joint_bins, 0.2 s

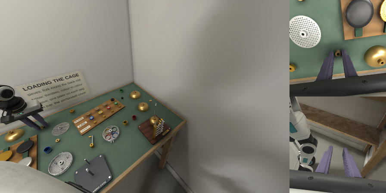R joints -11 58 -43 94 -44 41 -125, 243 -161 702, 13 88 -46, 99 -14 0, 30. L joints 108 111 -114 91 77 -76 42, 256 684 876, 8 13 -99, -87 50 0, 23. Torso joints 385. Base. Camera 150 31 1364, 72 28 -64, 36 -93 0

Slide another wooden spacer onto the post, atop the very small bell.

128 128 128 128 128 128 128 60 128 127 127 127 128 129 128 0 128 128 128 128
